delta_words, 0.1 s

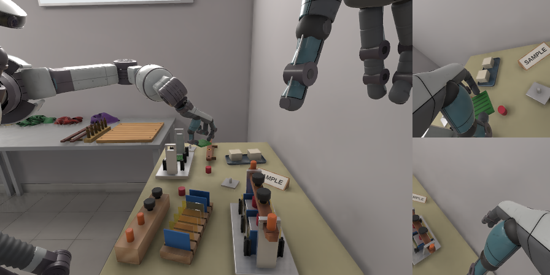R 153 31 247, 0 100 0, 93 0 37, 119, tips 21 -14 152, 30 130 154, 6 130 155. L -22 323 876, 0 100 1, -76 1 -65, 30, tips 24 -24 136, 24 -93 139, 9 -55 79. Base. Camera 461, -1 32 95, 100 2 0

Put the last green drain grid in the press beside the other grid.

R right 0 tipaway 0t500500500 L left 28 up 7 away 5 cw 10 close 15t500494499i501505499m500500500 B500500500
